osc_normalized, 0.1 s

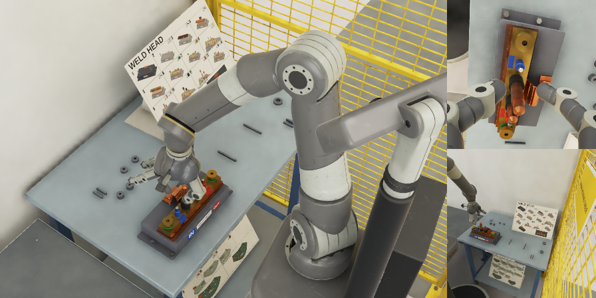R 459 -49 187, 9 -1 -100, 100 -2 9, 35, tips 0 -30 176, 30 118 163, 0 28 178, -30 118 163. Camera -69 748 1446, 29 -59 -75, -89 -45 0

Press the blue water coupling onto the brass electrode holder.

[-0.039, 0.009, 0.123, -0.008, 0.011, -0.012, 0.53, 0.000, 0.000, 0.000, 0.000, 0.000, 0.000, 0.000, 0.000, 0.000, 0.000, 0.008, -0.006]
